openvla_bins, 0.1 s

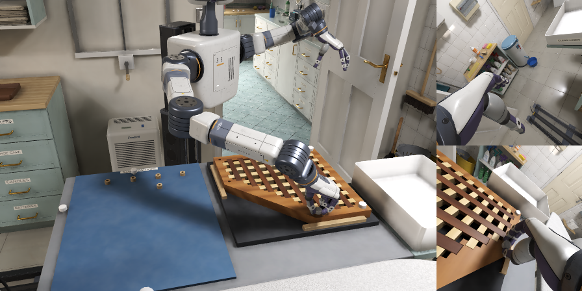R 280 178 1012, 0 86 51, 97 -11 19, 13, tips 15 34 124, 23 63 125, 6 60 125, -10 43 56, -22 42 51. L 462 -327 1488, 0 88 48, -95 -15 27, 96, tips 15 12 123, 21 -106 124, 4 -106 125, -13 -107 122, -28 -104 102. Base. Camera 700, 1 -88 -48

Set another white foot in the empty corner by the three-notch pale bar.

128 128 128 128 128 128 0 128 122 130 129 132 130 128 130 129 128 128 128 128 128 128 128 128 128 128 128 128 255 128 128 128 128 128 128 128 128 128 128 128 128 128 128 128 128 128 128
